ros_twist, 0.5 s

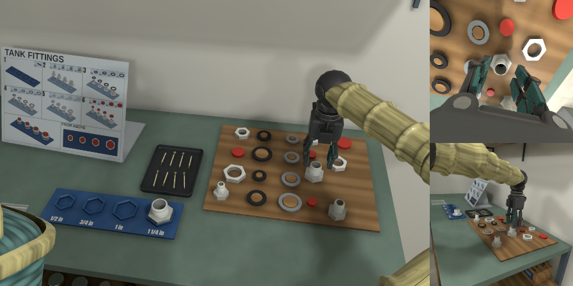R 793 -425 85, 1 0 -100, -5 -100 0, 51. Base. Camera -39 -262 869, 73 11 -67, 14 -99 -1

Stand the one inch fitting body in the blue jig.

twist: {linear: {x: 0.002, y: 0.003, z: -0.065}, angular: {x: 0.00, y: 0.00, z: -0.21}}
gripper: {position: 0.051}
cmd_vel: {linear: {x: 0.000, y: 0.000}, angular: {z: 0.000}}
